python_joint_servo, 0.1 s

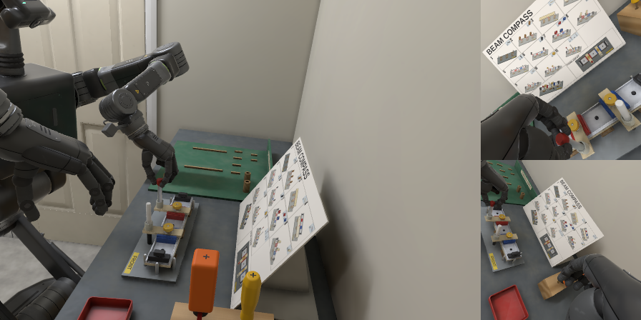R joints 108 57 -69 72 107 -92 -28, 518 -352 311, 0 0 -100, 64 77 0, 64, tips 14 7 124, 21 86 126, 4 87 125, -13 87 122, -27 89 109. L joints 119 18 -106 114 73 -87 112, 445 23 142, 2 0 -100, -97 -26 -2, 9, tips 15 -35 124, 24 -58 125, 6 -61 125, -11 -43 56, -22 -41 51. Torso joints 266. Base. Camera 846 -651 593, -23 87 -43, 94 31 11
right.servo_j([1.889, 0.996, -1.205, 1.256, 1.875, -1.606, -0.496])
right.gripper.move(0.064)
right.move_thumb(0.014, 0.007, 0.124)
right.move_index(0.021, 0.086, 0.126)
right.move_middle(0.004, 0.087, 0.125)
right.move_ring(-0.013, 0.087, 0.122)
right.move_little(-0.027, 0.089, 0.109)
left.servo_j([2.069, 0.311, -1.843, 1.995, 1.268, -1.511, 1.955])
left.gripper.move(0.009)
left.move_thumb(0.015, -0.035, 0.124)
left.move_index(0.024, -0.058, 0.125)
left.move_middle(0.006, -0.061, 0.125)
left.move_ring(-0.011, -0.043, 0.056)
left.move_little(-0.022, -0.041, 0.051)
torso.move(0.266)
base.move(0.000, 0.000, 0.000)

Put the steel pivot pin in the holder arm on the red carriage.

right.servo_j([1.892, 0.995, -1.204, 1.254, 1.875, -1.609, -0.495])
right.move_thumb(0.015, 0.007, 0.124)
right.move_ring(-0.013, 0.087, 0.121)
left.servo_j([2.057, 0.299, -1.883, 2.005, 1.239, -1.483, 1.991])
left.gripper.move(0.000)
left.move_thumb(0.016, -0.048, 0.120)
left.move_index(0.022, -0.051, 0.123)
left.move_middle(0.006, -0.054, 0.122)
left.move_little(-0.021, -0.041, 0.051)
torso.move(0.264)
